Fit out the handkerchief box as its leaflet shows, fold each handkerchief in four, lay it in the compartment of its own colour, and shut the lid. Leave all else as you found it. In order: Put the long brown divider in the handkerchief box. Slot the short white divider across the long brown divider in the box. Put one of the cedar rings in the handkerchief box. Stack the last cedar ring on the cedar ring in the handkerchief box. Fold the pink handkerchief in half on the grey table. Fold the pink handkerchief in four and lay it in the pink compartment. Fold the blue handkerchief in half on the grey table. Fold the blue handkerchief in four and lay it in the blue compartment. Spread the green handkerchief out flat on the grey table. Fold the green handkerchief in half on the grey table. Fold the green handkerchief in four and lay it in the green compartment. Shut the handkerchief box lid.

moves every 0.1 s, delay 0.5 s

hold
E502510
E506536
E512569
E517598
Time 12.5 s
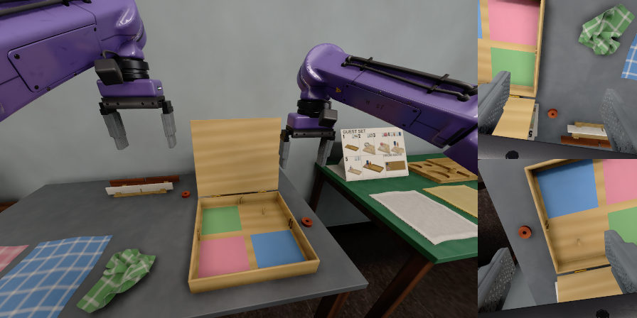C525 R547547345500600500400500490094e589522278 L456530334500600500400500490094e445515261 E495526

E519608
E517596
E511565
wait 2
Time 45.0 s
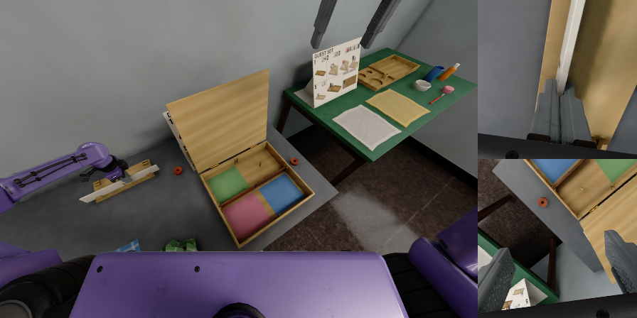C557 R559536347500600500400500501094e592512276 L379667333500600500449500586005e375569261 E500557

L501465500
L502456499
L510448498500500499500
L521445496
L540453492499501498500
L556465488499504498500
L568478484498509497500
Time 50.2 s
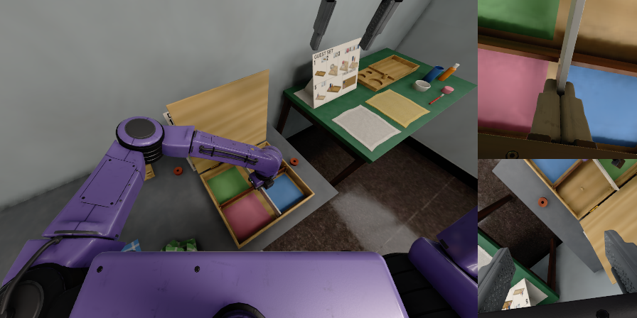C557 R559537347500600500400500501094e593512276 L528656318499600502585500552005e450572313 E500557

L500506499
L500507499
L500507499
L500507499
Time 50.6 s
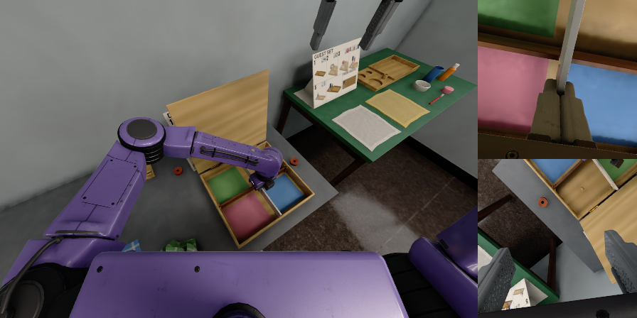C557 R559537347500600500400500501094e593512276 L528656318499600501585500552005e451572313 E500557

L500507499
L500508499
L501508499
L501508499
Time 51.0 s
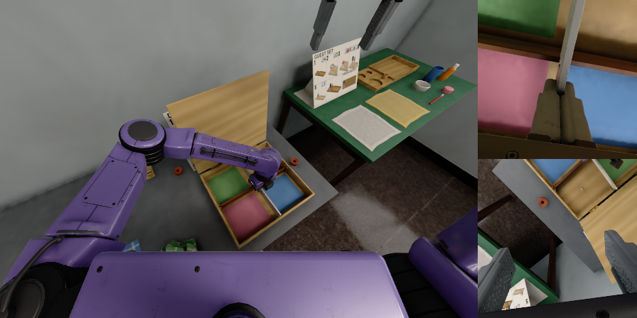C557 R559537347500600500400500501094e593512276 L528658318499600500585501552005e450573313 E500557

L501508500e499509499
L500508499e499510499
L500508499e499509499
L500508499e501506499
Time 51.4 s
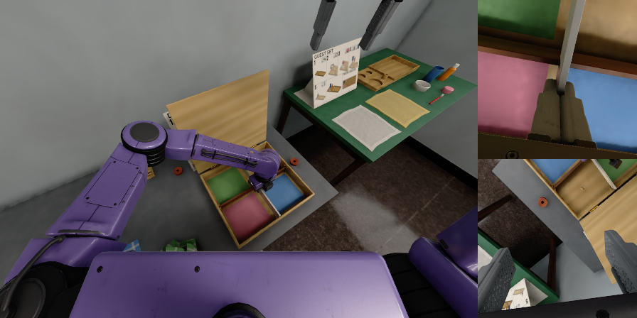C557 R559537347500600500400500501094e593512276 L528661318500600500585500552005e450575313 E500557

L500500499
hold
hold
hold
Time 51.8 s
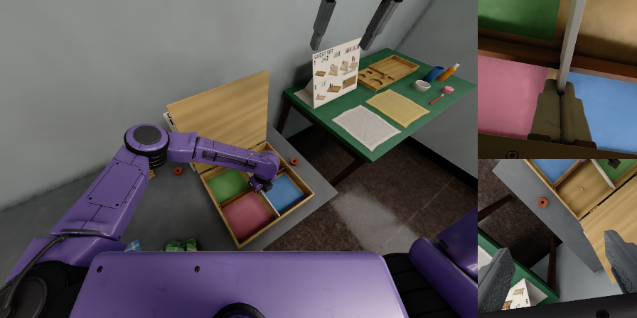C557 R559537347500600500400500501094e593512276 L528663318500600500585501552005e451577313 E500557

hold
hold
hold
L501500500
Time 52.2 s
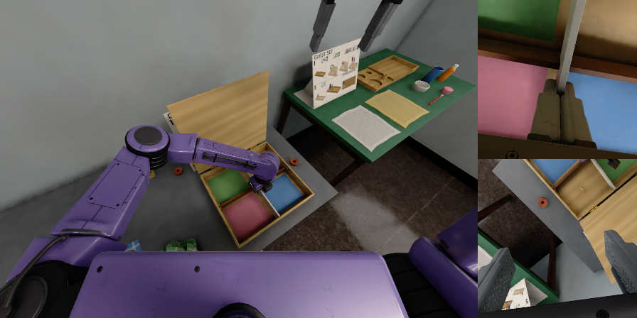C557 R559538347500600500400500501094e593512276 L528664318499600500585500552005e451578313 E500557

L502500500
L503500499
L502500498
L501500497
L500500497
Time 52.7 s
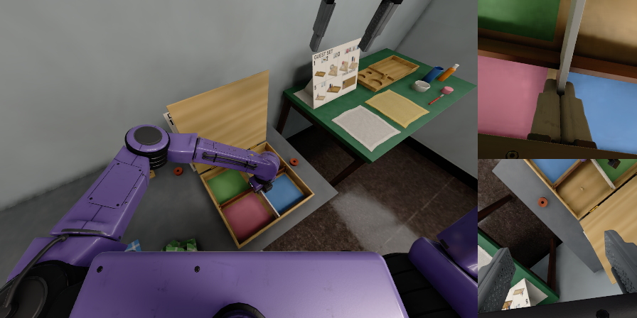C557 R559537347500600500400500501094e593512276 L528664318499600500585500552005e451578313 E500557

L499500497
L498500498
L497500499
L497500501
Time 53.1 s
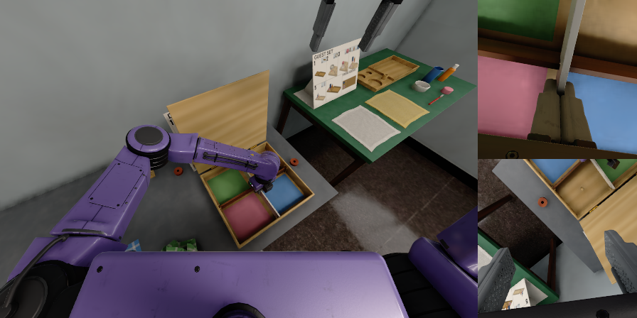C557 R559537347500600500400500501094e593512276 L529664318499600500585501552005e451578313 E500557

L499500502
L500500503
L501500503
L502500501
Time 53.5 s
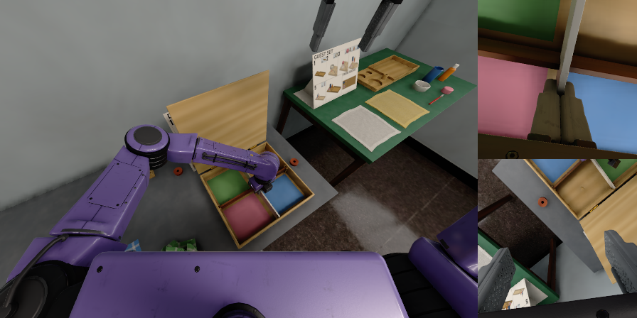C557 R559538347500600500400500501094e593512276 L528664317500600500585500552005e451578313 E500557

L502500499
L501500498
hold
L500501499
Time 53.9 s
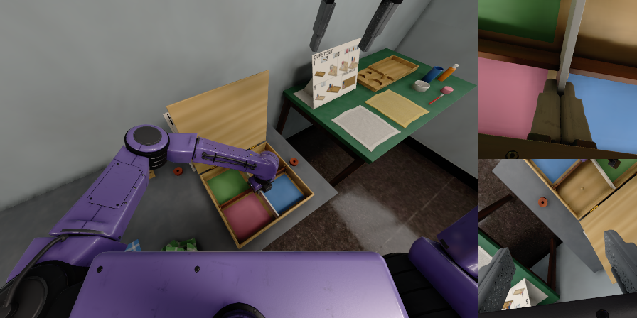C557 R559537347500600500400500501094e593512277 L528664318500600500585501552005e450578313 E500557

L499503500
L499505500
L500506500
L500506500
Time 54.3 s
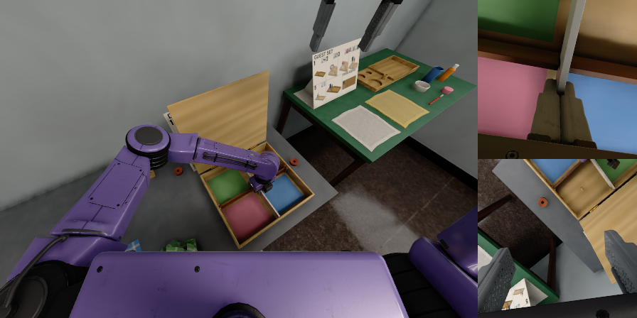C557 R559537347500600500400500501094e593512276 L529664318499600500585501552005e451578313 E500557

L500506500
L500506500
L500507499
L500507499
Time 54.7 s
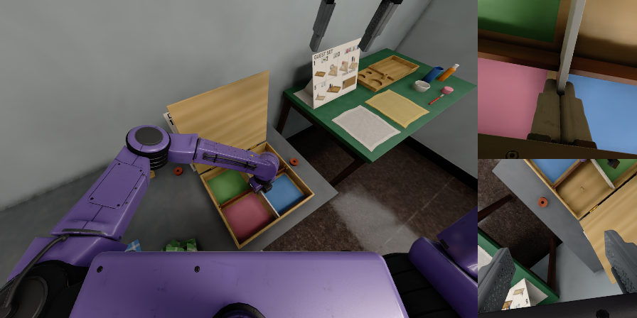C557 R559537347500600500400500501094e593512276 L528665318500600500585501552005e451578313 E500557

L500507500
L500506500
hold
hold
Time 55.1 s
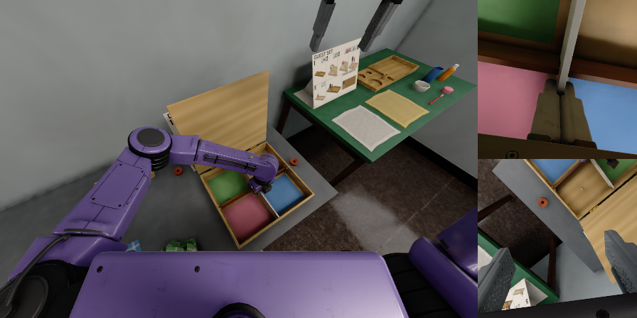C557 R559537347500600500400500501094e593512276 L528667318500600500585501552005e451579313 E500557

hold
hold
L500502500500500500510
L500501500500500500519
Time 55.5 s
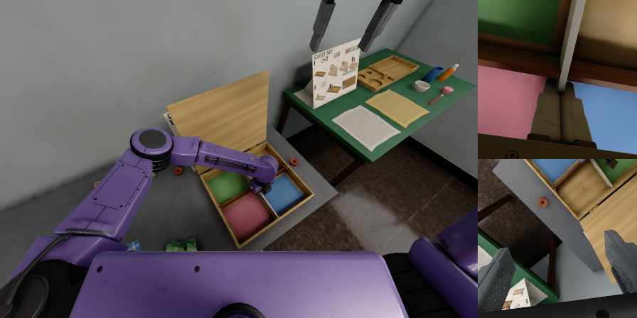C557 R559537347500600500400500501094e593512276 L528669318500600500585501552005e452580313 E500557

L500500500
L500496500e496502500
L499487500e496497501
L499477500
L500464500
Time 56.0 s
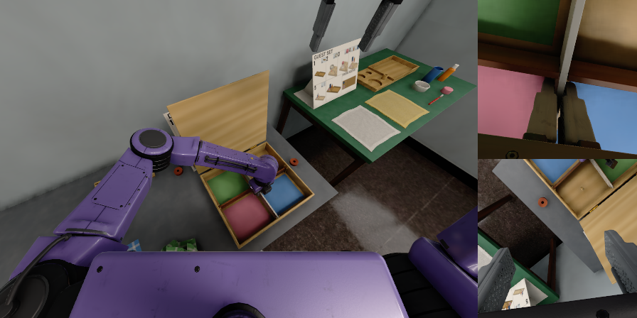C557 R559537347500600500400500501094e593512277 L528669318500600500585500552023e452580313 E500557

L499455500500499500500
L493447498499497500500e485468503
L484445496499493499508
L466456492497483498500
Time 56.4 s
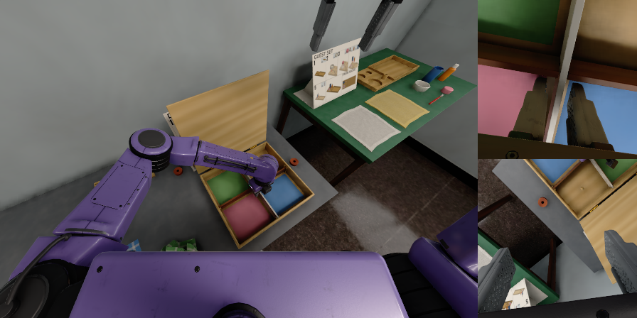C557 R559537347500600500400500501094e593512276 L528667318500600500585500552024e451580313 E500557

L449472489496472496507e442474494
Re499502500 L435488487495464495500e428483489
L428497488495461494507e420490481
L426501490495460494500e417494473
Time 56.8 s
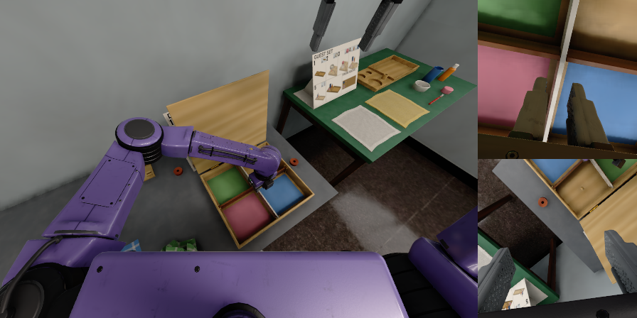C557 R559537347500600500400500501094e593512276 L527654317500600500585500553024e449572313 E500557

L426503492496459493506e418498464
L427505495496458493500e418503455
L427506499497458492507e420506445
L427508505498458492500e425510437
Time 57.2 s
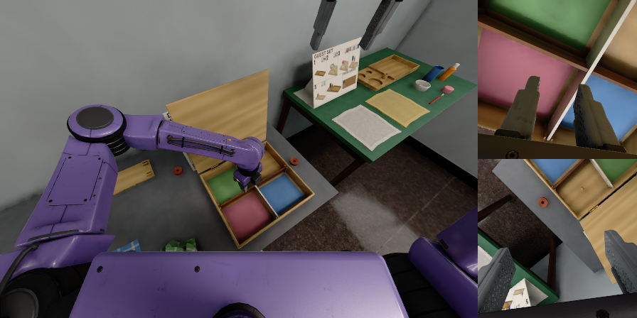C557 R559537347500600500400500501094e593512277 L513644315505600497567499575044e433563313 E500557

L427509511499458491506e433513430
L429510518500458491500e443515428
L431512524501458491505e453517429
L434514531502459491500
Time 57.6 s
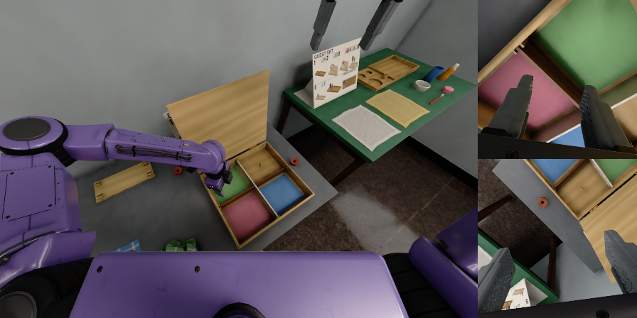C557 R559537347500600500400500501094e593512276 L490645313514599497529499596057e407562303 E500557

L436516538503461492500
L440518546504465493500
L445519550504471494500
L452520553503481495500
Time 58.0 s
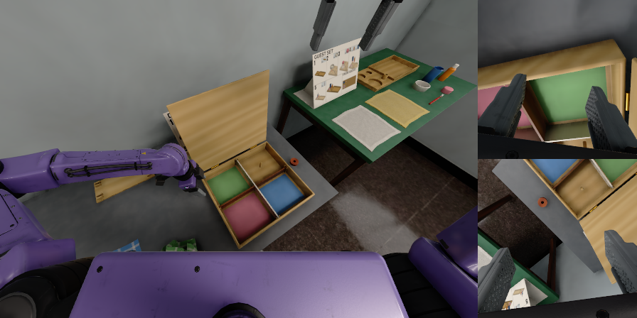C557 R559537347500600500400500501094e593512277 L468647317524597505484499599068e385565283 E500557

L459519552
L468516545
L477512536
L486507523501500500500
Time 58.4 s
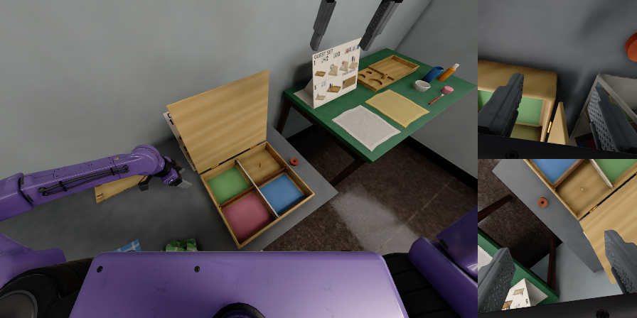C557 R559537347500600500400500501094e593512277 L448652329528594518445500584068e376570266 E500557

hold
hold
hold
hold
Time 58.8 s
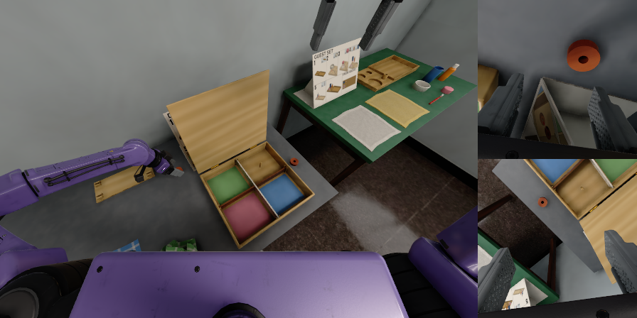C557 R559537347500600500400500501094e593512276 L436658344529593523435501576068e377570268 E500557

hold
L500511500
L499521500500500500494
L499530500
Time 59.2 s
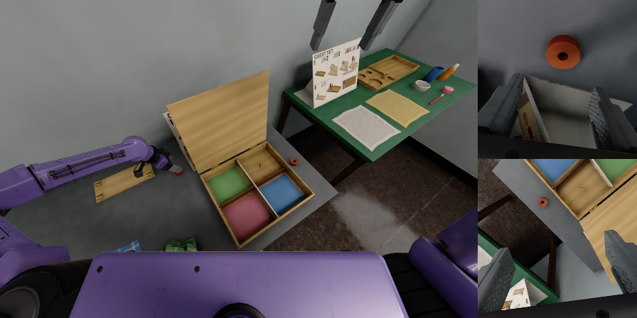C557 R559537347500600500400500501094e593512276 L433659349529593524435500576068e378571271 E500557

L499531501500500500494
L499529500e506512510
L499525500
L499518500
hold
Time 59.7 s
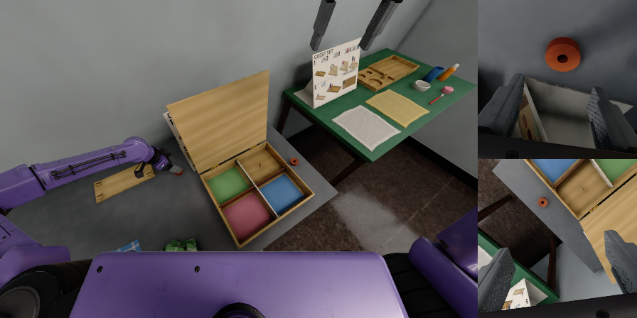C557 R559537347500600500400500501094e593512277 L433662349529593524435500576062e379571272 E500557

hold
L500500500500500500460
L500500499500500500460
L500500499500500500460
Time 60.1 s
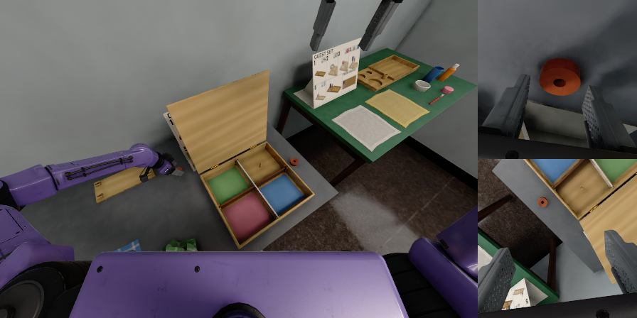C557 R559537347500600500400500501094e593512276 L433671349529593524435501576056e380574275 E500557

L500500500500500500490
L500500500500500500490
L500500500500500500490
hold
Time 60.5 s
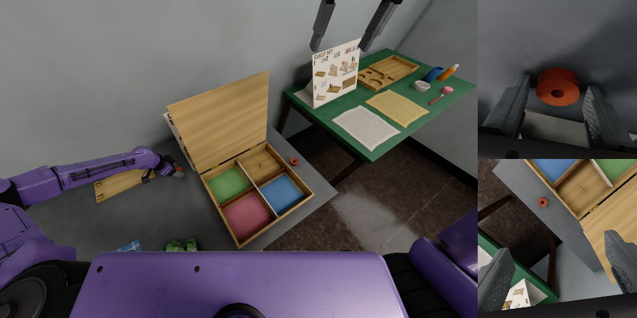C557 R559537347500600500400500501094e593512276 L433674349529593524435500576052e381575276 E500557

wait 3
L500489500
L500477500
L501462500
L502452498
L508447490500498500500
L517448480500495500500
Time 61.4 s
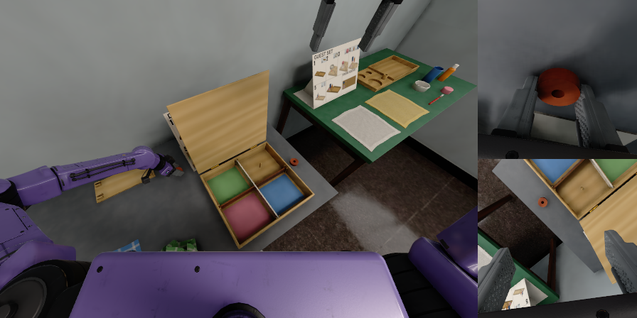C557 R559537347500600500400500501094e593512277 L432674349529593524435500576041e381575276 E500557

L531461466501491500500
L542476457501488501500
L553488454501485501500e498502497
L561493459501484500500
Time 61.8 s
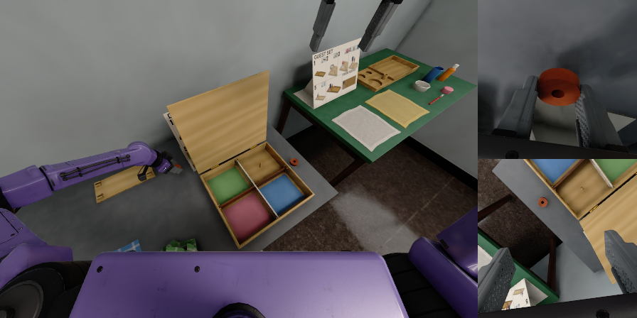C557 R559537347500600500400500501094e593512276 L433665349529593524435500576041e379572273 E500557

L568494469501483500500
L572494480501483499500
L575495492501484499500e540494570
L576496501500485499500e552496574
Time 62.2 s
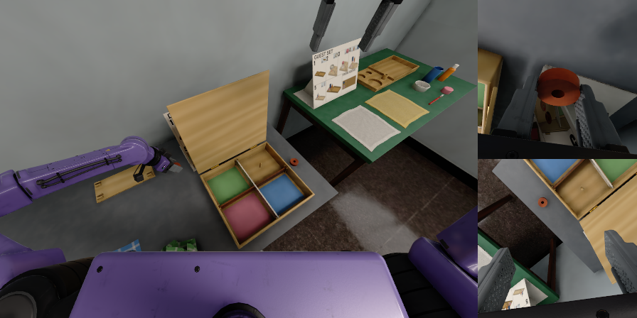C557 R559537347500600500400500501094e593512277 L440651340526593527430499571041e376569265 E500557

L576496509500486499500e562497572
L575496515500487499500e568497565
L574496521500488499500e571497556
L573497525500489499500e574499547
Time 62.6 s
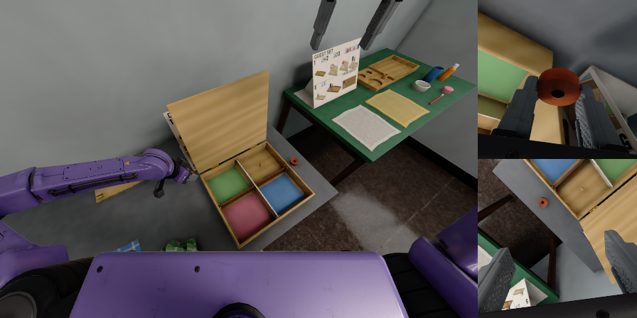C557 R559537347500600500400500501094e593512277 L459649329520592532418498558041e380568274 E500557

L572497529499490499500e574501538
L571498531499491499500e574504530
L569499534499492499500e571506522
L568499535500492498500e570509516
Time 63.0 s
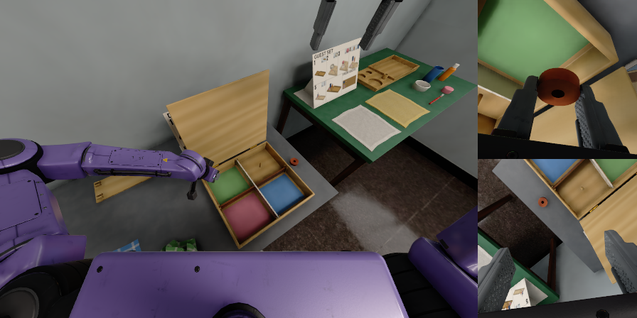C557 R559537347500600500400500501094e593512276 L482648331515592535410498544041e397567296 E500557

L565500536500493498500e568511511
L561502534500494498500e565515505
Re501499500 L547510527500496499500e552517501
L531517518500497499500e535517498
